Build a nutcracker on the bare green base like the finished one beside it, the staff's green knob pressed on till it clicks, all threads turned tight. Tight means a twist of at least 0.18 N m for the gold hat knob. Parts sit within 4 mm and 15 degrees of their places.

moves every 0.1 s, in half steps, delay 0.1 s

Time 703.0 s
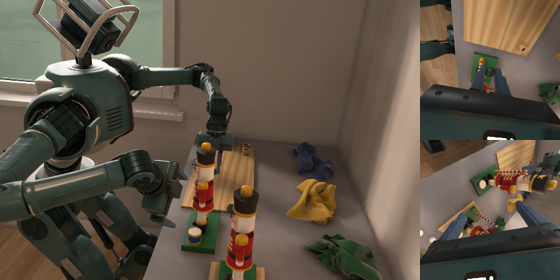C524 R487633448533573560519433572110e398603393 L510652525497598483599501489021e497595609

L469416449e510452457
L467446449e510466451
L472478454e508482459
L485496473e505498474
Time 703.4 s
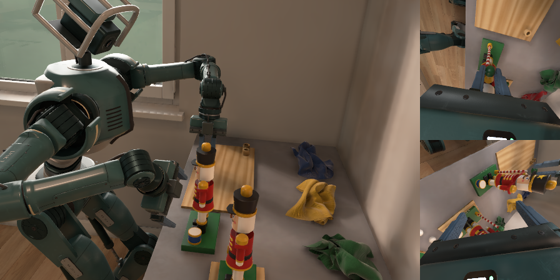C524 R487633448533573560519433572110e398603393 L503637514498599483599500489021e500585598

hold
hold
hold
hold
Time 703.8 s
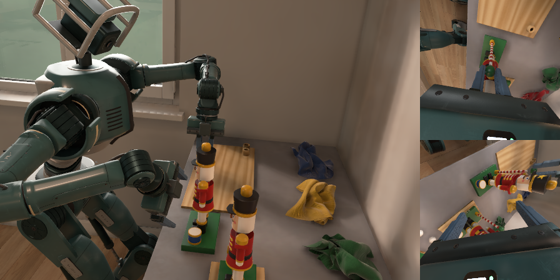C524 R487633448533573560519433572110e398603393 L502637513497598483599501489021e500585597

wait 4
L500504500
L500508498
L500510498
L502510498
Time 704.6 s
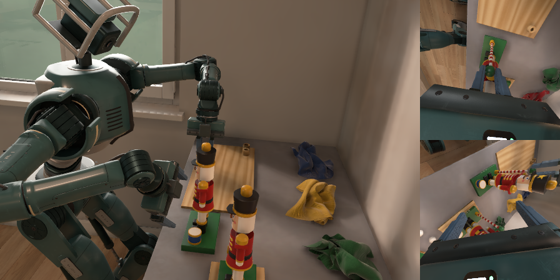C524 R487633448533573560519433572110e398603393 L502638513497598483599501489021e500586597

L502510498
L500510498
L498510500
L498508500
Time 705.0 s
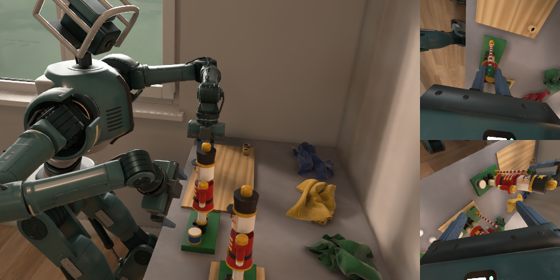C524 R487633448533573560519433572110e398603393 L502640512498598483599501489021e500587597

L500506500
L502506500
L502508500
L500506500
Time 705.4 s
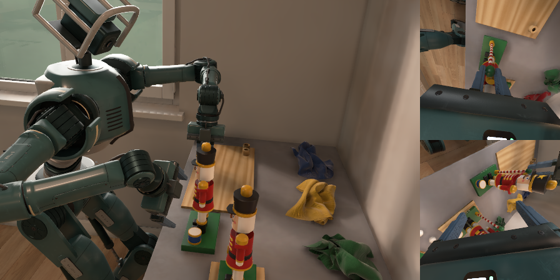C524 R487633448533573560519433572110e398603393 L503642512497598483599501489021e500588597

L500504500
hold
hold
hold
L500504500
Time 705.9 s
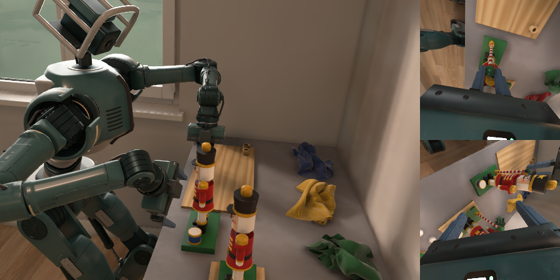C524 R487633448533573560519433572110e398603393 L503642512497598483599501489021e500588597

L500506500
hold
hold
L500502500500500500512
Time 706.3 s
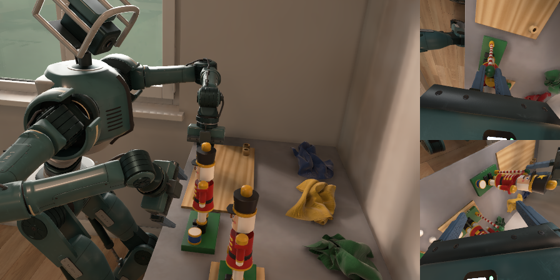C524 R487633448533573560519433572110e398603393 L503643512498598483599500489021e500589597

hold
hold
hold
L500494500
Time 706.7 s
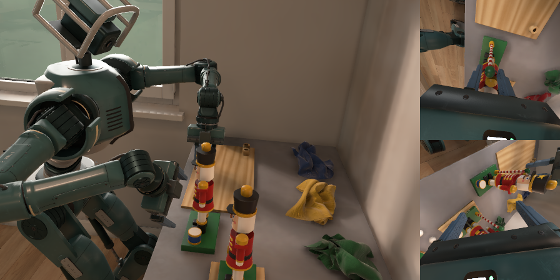C524 R487633448533573560519433572110e398603393 L503643512498598483599501489033e500589597

L500484502
L499476504
L501476504
L501482504
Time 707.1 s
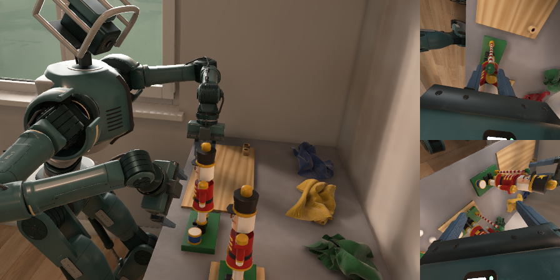C524 R487633448533573560519433572110e398603393 L502639513498598483599500489033e500587598

hold
hold
L500500500500500500467
hold
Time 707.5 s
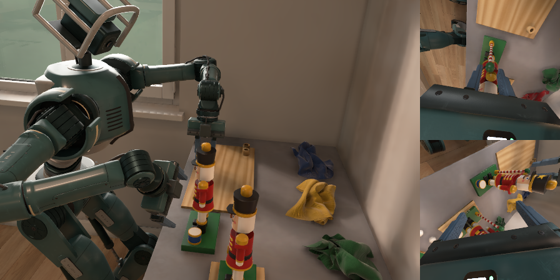C524 R487633448533573560519433572110e398603393 L503638513498598482599500489029e500586598

hold
hold
hold
hold
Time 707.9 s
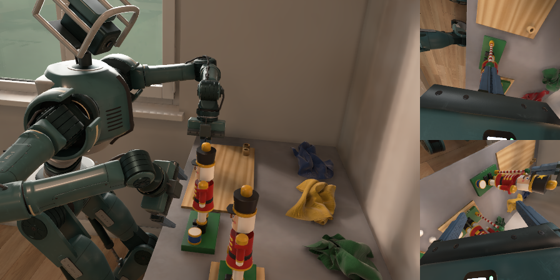C524 R487633448533573560519433572110e398603393 L503638513498598482599500489000e500586598

hold
hold
L500506500
L500510500
L500512500
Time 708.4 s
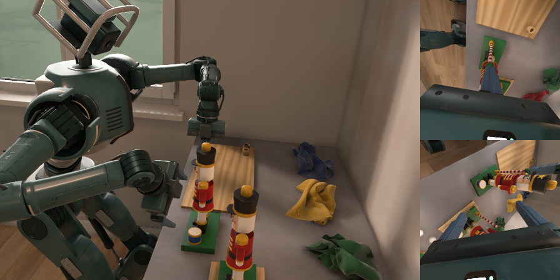C524 R487633448533573560519433572110e398603393 L503639513498598482599500489000e500587598

L500512500
L498514500
L500518500
L500522500
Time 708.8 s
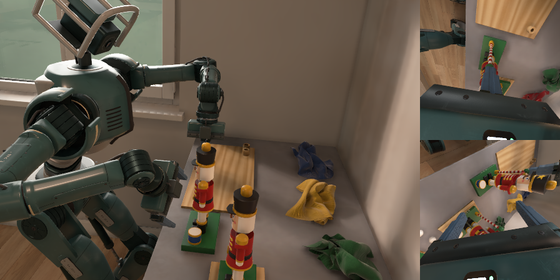C524 R487633448533573560519433572110e398603393 L503640513498598482599500489000e500587598

L500524502
hold
L500524502
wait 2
L498506502
